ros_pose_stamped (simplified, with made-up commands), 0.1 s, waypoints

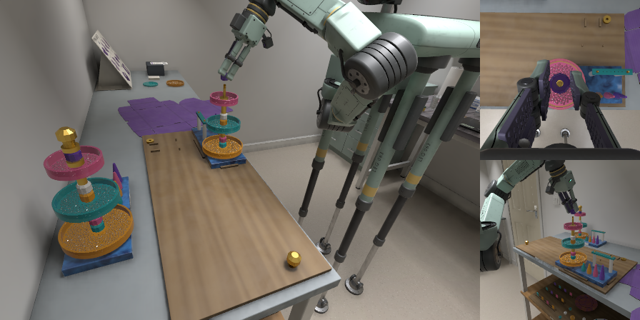R 598 -84 297, 51 1 -86, 1 -100 0, 23. Base. Camera 836 596 450, -35 -77 -53, -93 37 7
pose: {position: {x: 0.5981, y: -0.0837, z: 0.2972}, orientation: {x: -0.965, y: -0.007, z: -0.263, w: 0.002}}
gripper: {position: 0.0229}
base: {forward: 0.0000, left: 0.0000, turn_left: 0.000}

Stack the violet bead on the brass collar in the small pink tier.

pose: {position: {x: 0.5973, y: -0.0828, z: 0.2905}, orientation: {x: -0.965, y: -0.007, z: -0.263, w: 0.002}}
gripper: {position: 0.0116}
base: {forward: 0.0004, left: -0.0005, turn_left: 0.000}
